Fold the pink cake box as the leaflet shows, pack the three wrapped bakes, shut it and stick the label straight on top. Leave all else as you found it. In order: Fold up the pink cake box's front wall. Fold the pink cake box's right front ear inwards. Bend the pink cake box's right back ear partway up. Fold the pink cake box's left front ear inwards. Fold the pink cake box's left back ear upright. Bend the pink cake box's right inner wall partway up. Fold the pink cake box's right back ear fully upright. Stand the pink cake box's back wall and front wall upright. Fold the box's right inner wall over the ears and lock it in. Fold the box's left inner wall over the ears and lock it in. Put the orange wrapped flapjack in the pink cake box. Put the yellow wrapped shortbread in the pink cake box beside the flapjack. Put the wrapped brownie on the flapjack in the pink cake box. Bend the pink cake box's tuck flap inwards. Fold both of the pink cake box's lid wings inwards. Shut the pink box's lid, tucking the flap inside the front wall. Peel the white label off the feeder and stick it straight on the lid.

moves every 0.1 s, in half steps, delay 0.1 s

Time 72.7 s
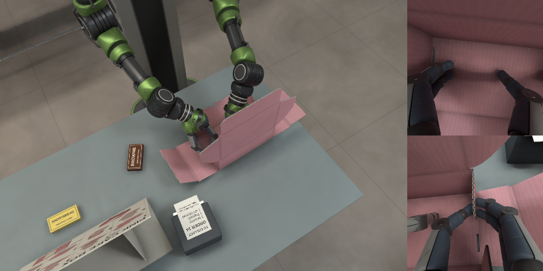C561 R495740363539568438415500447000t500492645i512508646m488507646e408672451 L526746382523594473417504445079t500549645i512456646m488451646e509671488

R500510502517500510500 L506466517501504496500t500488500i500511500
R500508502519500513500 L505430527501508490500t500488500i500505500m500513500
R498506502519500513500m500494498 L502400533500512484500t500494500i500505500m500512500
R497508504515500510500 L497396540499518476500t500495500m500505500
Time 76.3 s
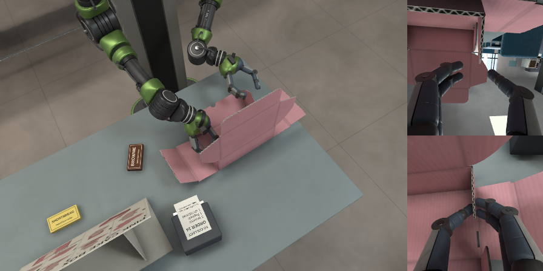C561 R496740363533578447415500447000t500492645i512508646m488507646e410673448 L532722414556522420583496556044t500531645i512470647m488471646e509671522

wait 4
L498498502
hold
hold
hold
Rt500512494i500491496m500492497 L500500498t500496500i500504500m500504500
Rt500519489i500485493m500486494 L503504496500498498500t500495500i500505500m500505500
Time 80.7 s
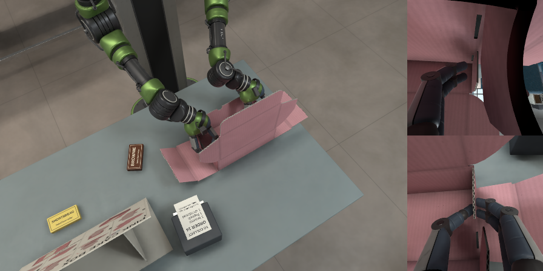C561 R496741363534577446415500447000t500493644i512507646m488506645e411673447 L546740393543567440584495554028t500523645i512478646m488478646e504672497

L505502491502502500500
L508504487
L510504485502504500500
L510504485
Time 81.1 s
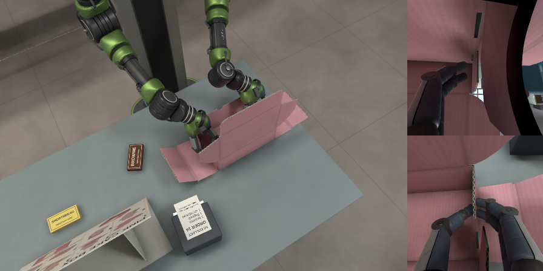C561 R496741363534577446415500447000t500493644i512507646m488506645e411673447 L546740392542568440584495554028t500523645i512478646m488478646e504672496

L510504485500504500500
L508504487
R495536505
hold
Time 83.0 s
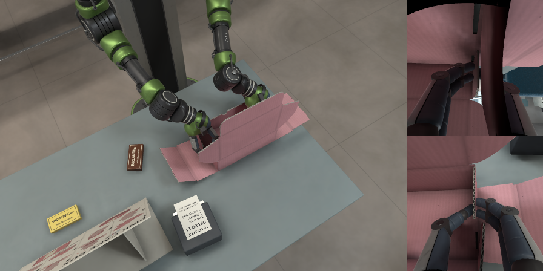C561 R496741363534577446415500447000t500494644i512508646m488506645e411673447 L549742388538570439587495549001t500510646i512491647m488491647e505671492

Lt500485492i500511494m500511494
Lt500476485i500517490m500517490
Lt500475484i500519489m500519489
Lt500475485i500519490m500519490
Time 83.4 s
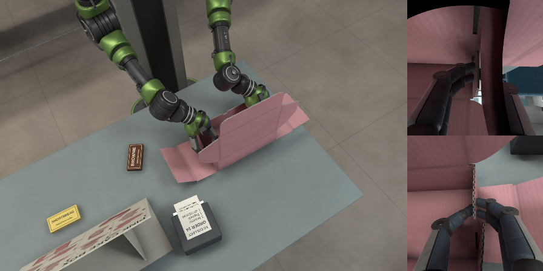C561 R496741363534577446415500447000t500494644i512508646m488506645e411673447 L549742388538569439587495549000t500508645i512493646m488493646e505671492

hold
hold
R496522503 L503510496
R498506502 L503514496
R498504502
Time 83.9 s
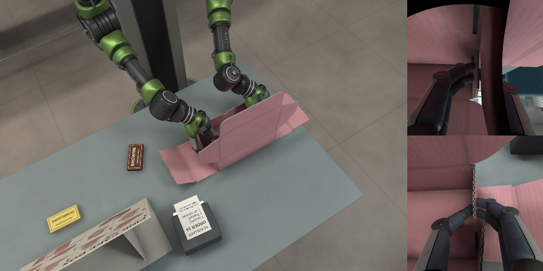C561 R496741363534577446415500447000t500493644i512508646m488506646e411673447 L549742388538570439587494549000t500507645i512493646m488493646e505671492

hold
Rm500481490
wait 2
R497506504t500512494i500489496m500490496
R497504504t500501500i500499500m500499500
R497502506t500499500i500501500m500501500
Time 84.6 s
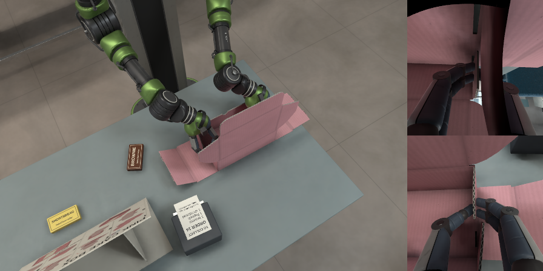C561 R496741363533578447415500447000t500493644i512508646m488507646e411673447 L549742388538570439587495549000t500507644i512493646m488494646e505672492

R495496509t500498500i500503500m500503500
R485474520500498502500t500497499i500504499m500504499
R474450529498496502500t500492500i500508500m500509500
R466434530497490504500t500482500i500516500m500517500
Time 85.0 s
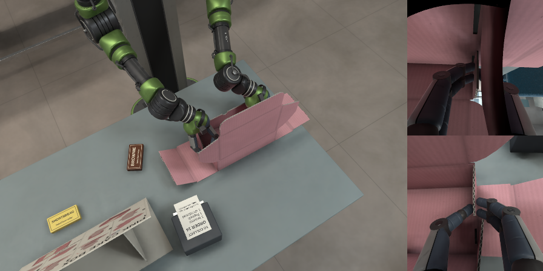C561 R495740364533579448415500447003t500490645i512511646m488509646e410673448 L549742388538570439587495548000t500507644i512493646m488494646e505672492

R461434521495484505500t500476501i500522501m500525500 L502514500
R458444498492474511500t500480501i500519500m500522499
R455458476490464515500m500513500
R455468458487458519500m500504500
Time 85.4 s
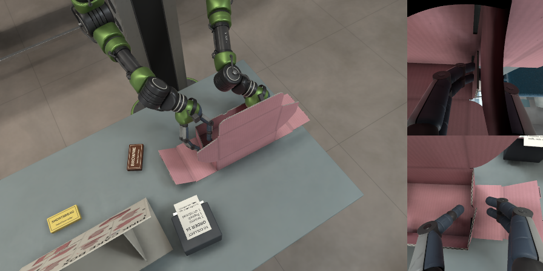C561 R489729368535578449420496440046t500468645i512530647m488532647e405672455 L549742387537570439588495548000t500507644i512493646m488493646e505672492

R454474450485454520500
R455478448485454520500m500499500
R455482448485452520500
R455486448485452520500
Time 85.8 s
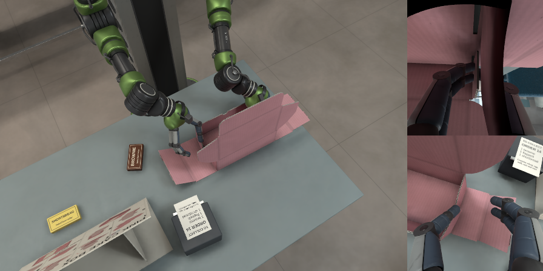C561 R481724361539578452438484423056t500463646i512536646m488537647e409673451 L549742387537570439588495548000t500507644i512493646m488493646e505672492

R455486446485452522500
R455490446485452522500
R455494444487452522500
R453496443485452522500
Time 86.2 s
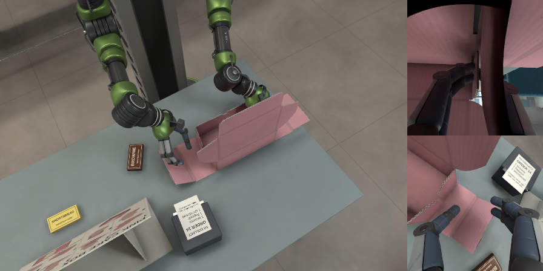C561 R474722352543579456463471412056t500463646i512536646m488536647e413673442 L549742387537570439588495548000t500507644i512493646m488493646e505672492

R453498441485452522500
R453500441483452522500
R455504442481452520500
R459512446481454520500
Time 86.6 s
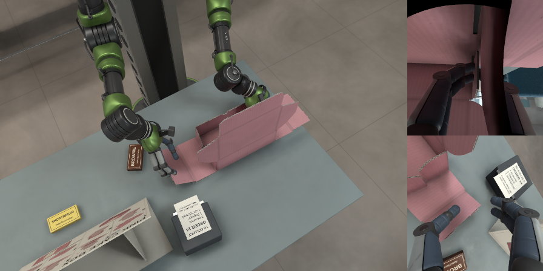C561 R466722343545580461491461408056t500463646i512536646m488536647e416671431 L549742387537570439588495548000t500507644i512493646m488493646e505672492

R464522451485458518500
R475536462492468515500
R485548476496478512500
R497560490499488508500
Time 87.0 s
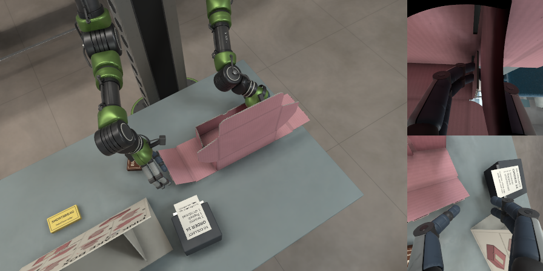C561 R460725335546582465517453413056t500463646i512536646m488536647e417670423 L549742387537570439588495548000t500507644i512493646m488493646e505672492

R504564499
R506550503
R504530503
hold
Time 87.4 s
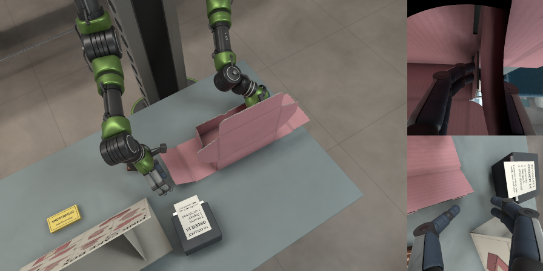C561 R460734334545583468523454414056t500463646i512536646m488536647e418669420 L549742387537570439588495548000t500507644i512493646m488493646e505672492

R502502500500500500500
hold
hold
R491480505498502500500 L502512500
R486462512494506497500 L502510500
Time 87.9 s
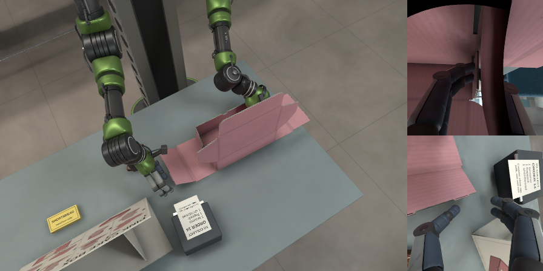C561 R460736334545583468523454414056t500463646i512536646m488536647e418669419 L549742387537570439588495548000t500507644i512493646m488493646e505672492

R504444529488506496500
R532440547482504498500
R552456563480502497500
R555478570482500498500
